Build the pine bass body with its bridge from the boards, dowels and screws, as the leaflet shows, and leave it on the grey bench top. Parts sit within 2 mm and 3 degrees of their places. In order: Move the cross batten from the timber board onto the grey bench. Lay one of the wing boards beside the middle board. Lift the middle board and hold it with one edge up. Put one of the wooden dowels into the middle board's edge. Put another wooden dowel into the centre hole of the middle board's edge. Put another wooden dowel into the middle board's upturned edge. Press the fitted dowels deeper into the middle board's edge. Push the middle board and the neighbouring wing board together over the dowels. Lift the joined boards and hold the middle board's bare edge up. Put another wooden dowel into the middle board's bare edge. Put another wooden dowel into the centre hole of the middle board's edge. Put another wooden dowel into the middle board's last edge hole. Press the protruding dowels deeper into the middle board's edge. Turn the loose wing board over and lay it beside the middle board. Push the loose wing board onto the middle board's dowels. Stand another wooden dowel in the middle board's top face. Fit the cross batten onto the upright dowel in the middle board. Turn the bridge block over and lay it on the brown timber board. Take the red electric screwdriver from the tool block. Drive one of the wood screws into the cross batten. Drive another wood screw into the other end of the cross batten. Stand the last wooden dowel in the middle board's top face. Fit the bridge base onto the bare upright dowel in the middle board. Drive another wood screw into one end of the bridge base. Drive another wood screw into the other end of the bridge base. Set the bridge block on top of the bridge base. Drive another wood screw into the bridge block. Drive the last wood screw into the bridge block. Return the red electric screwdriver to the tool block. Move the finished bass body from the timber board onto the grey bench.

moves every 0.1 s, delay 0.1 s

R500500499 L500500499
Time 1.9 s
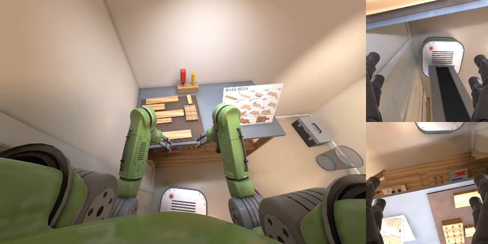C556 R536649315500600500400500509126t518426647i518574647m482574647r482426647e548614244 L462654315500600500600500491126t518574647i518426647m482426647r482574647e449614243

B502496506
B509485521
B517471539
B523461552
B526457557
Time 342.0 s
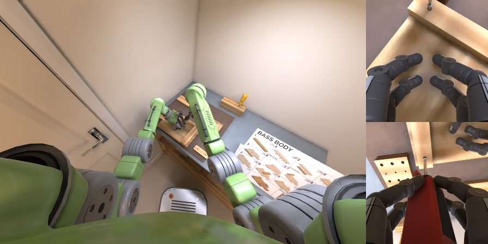C556 R521652362516596523427496569011t520489644i518516645m482526646r482479645e536616279 L496685367556582496491502400013t518514646i518486646m482486646r482512646e455616295

R503517496
Lr500503501
R502517497
R502517497
R503517496 Lm500496502r500504501
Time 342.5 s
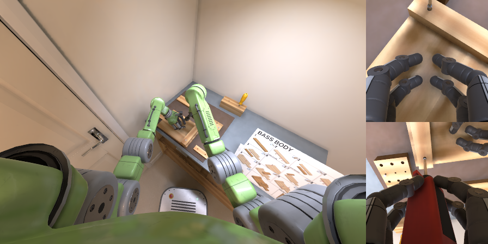C556 R521653362515596523427495569011t520489644i518516645m482526646r482479645e536616279 L496685367556582496491502400013t518514646i518486646m482486646r482513646e454616295

R503517496
hold
R503517496 Lr500504502
Lr500505502
R502517496 Lm500495502
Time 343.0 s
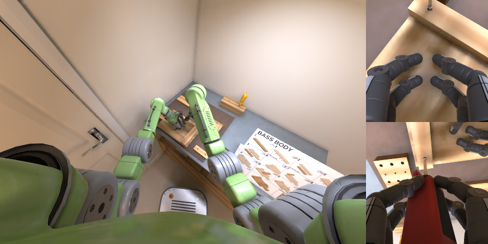C556 R521653362515596523427495568011t520489644i518516645m482526646r482479645e536616279 L496685367556582496491502400013t518514646i518486646m482486646r482513646e454616295

R502517496
R503518496 Lr500506502
hold
hold
hold
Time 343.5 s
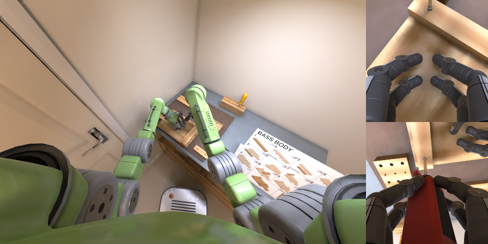C556 R521654362515596523427495568011t520489644i518516645m482526646r482479645e536616279 L496685367556582496491502400013t518514646i518486646m482486646r482513646e455616295

R503517497 Lr500507502
R503518496 Lm500494503r500507503
hold
Lr500507503
hold
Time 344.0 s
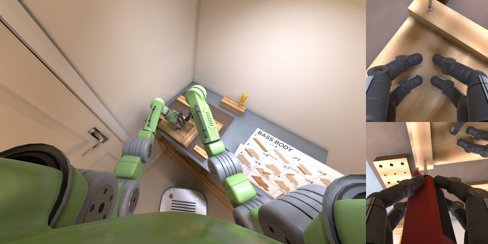C556 R521654362515596523427495568011t520489644i518516645m482526646r482479645e536617279 L496685367556582496491502400013t518514646i518486646m482486647r482513646e455616295

R502517497 Lr500508503
R502517497
R503518497
hold
Lm500493502r500508503
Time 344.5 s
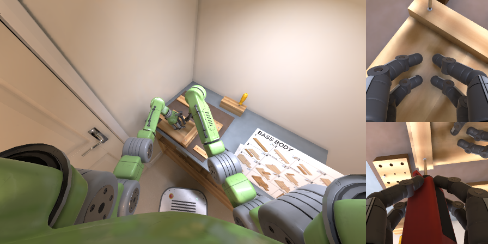C556 R521655362515596523427496568011t519489644i518516645m482526645r482479645e536617279 L496685367556582496491502400013t518514646i518486646m482486647r482514646e455616295

hold
Lr500509503
hold
hold
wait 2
R503514498497503500500 Lr500510503
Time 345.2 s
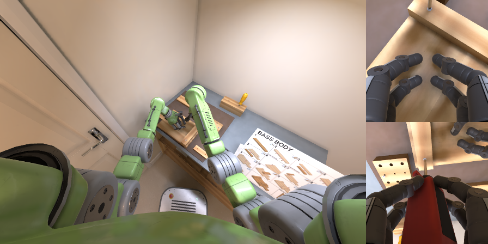C556 R521655362515596523426496567011t519489644i518516645m482526645r482479645e536617279 L496685367556582496491501400013t518514646i518486646m482485647r482514646e455616295

R502509500
R502504502498503500500 L500505497
R501499502499503500500 L500502497r500510503
R501493501 L500496498
R500486500 L501489497
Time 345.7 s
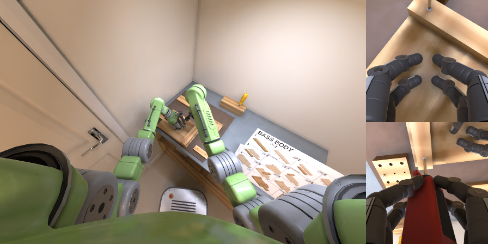C556 R521654362515596522427496568011t520489644i518516645m482525646r482478645e536616279 L496685366556583496491501400013t518514646i518486646m482484647r482516647e454616294

R500480499501501500500 L501480497m500501499r500502500
R500479498 L500476497m500505498r500494498
R500483505 L500483497r500492497
R499488513 L500492498m500504499
R499490520 L501497500
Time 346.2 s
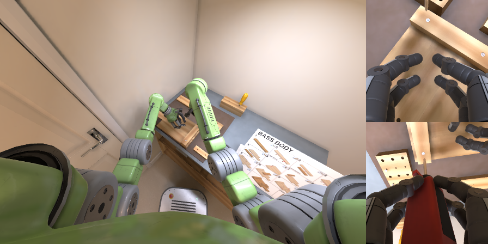C556 R521646363515596522428496569011t520489644i518516645m482525646r482478645e535612280 L496676365556583496491501400013t518514646i518486646m482484647r482518648e454613291

R499489523500501500500 L500498501
R499489520 L500498500r500499500
R499491513 L500498498
R499494504
R500497499
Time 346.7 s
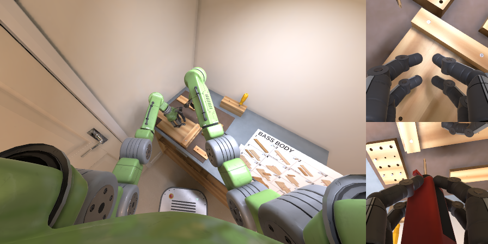C556 R521642373516597521429496570011t520489644i518516645m482525646r482478645e533605289 L496675364556583495491500400013t518514647i518486646m482485647r482515646e454612290

hold
hold
hold
hold
hold
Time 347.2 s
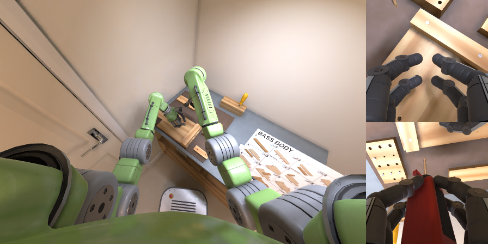C556 R520641374516596522429496570011t520489644i518516645m482525646r482478645e533605290 L496675365556583495491500400013t518514647i518486646m482486647r482515646e454612291

L501500499
hold
R501499499
hold
hold
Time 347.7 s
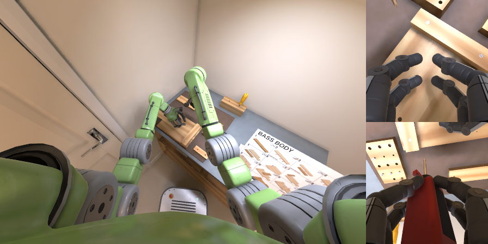C556 R520641374516596522429496570011t520489644i518516645m482525646r482478645e533605290 L496675365556583495491500400013t518514647i518486646m482486647r482515646e454612291

B501501496
R500498498 B504504484
B507508468
B511512453
B514515441
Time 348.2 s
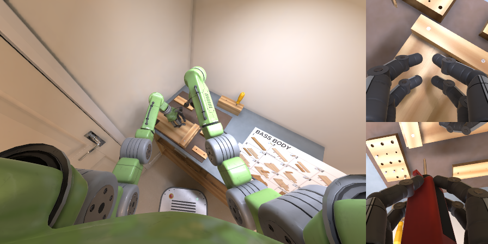C556 R520641374516596522429496570011t520489644i518516645m482525646r482478645e533605291 L496675365556583495491500400013t518514647i518486646m482486647r482515646e454612292

B516517433
B517517431
B517516433
B515514440
B511512451
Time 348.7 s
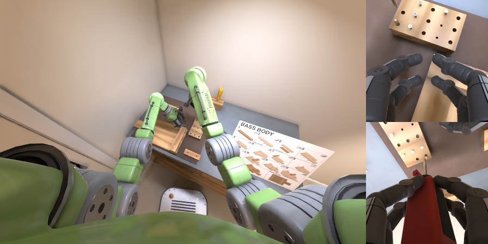C556 R521642374516596521429496570011t520489644i518516645m482525646r482478645e534605290 L496676365556582495491500400013t518514647i518486646m482486647r482515646e455612291

L501498497 B507509466
B504504483
hold
hold
hold
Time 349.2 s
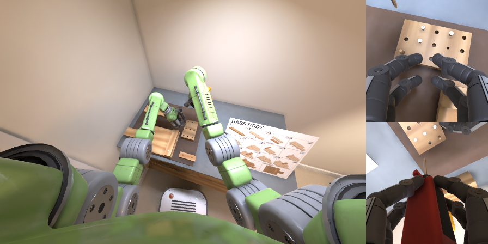C556 R521641374516596522429496570011t520489644i518516645m482525646r482478645e533605289 L496675364556583495491500400013t518514647i518486646m482486647r482515646e454612290

hold
hold
hold
hold
hold
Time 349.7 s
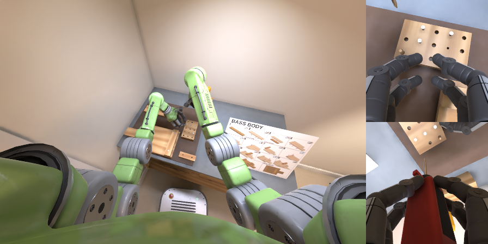C556 R520642374516596521429496570011t520489644i518516645m482525646r482478645e533605290 L496675365556583495491500400013t518514647i518486646m482486647r482515646e454612291

R508497505500502500500 L507498502501503503500
R517497513500504500500 L514498508501506506500
R525498522500505500500 L521497514502508509500
R530499526500506500500 L525497517502510510500
R530497526501506500500 L525498516502510510500
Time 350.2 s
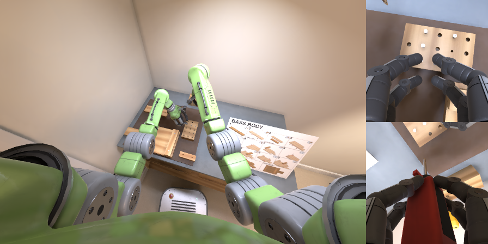C556 R527641380517596520432496573011t520489644i518516645m482525646r482478645e535603296 L501675369549587492484500401013t518514647i518486646m482486647r482515646e458610298

R526496522501505500500 L522499513502508508500
R520496515501504500500 L516501508502504505500
R514496510501503500500 L510502504502502502500
R507496504 L504501501e504502506
hold
